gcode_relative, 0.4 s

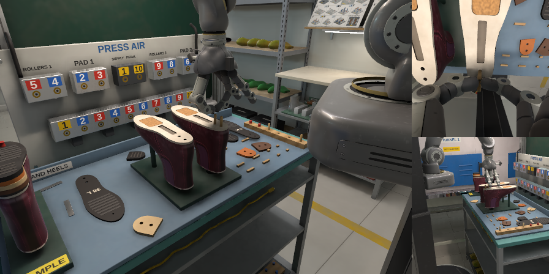R 445 -68 231, 0 0 -100, -34 -94 0, 3, tips 0 -15 158, 30 124 157, 0 11 161, -30 125 157. Base. Camera 108 547 479, 47 -78 -42, -86 -51 -2

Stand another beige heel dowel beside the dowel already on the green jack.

G91 G1 X0.4 Y-0.4 Z-9.5 A0.2 B-0.2 C0.3 S0.0
M100 (thumb) 0.0 1.7 -1.8
M100 (middle) 0.0 -4.9 -2.9
M100 (ring) 0.0 -1.5 0.6
